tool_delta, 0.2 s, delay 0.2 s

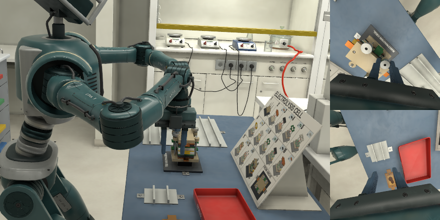R 47 448 1108, 0 100 0, 100 0 3, 42. L 63 494 1438, 0 100 0, -56 0 83, 25. Base. Camera 619, 2 29 96, 100 -5 0

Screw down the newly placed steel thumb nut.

R500500500500500500500 L499499500500500606475 B500500500
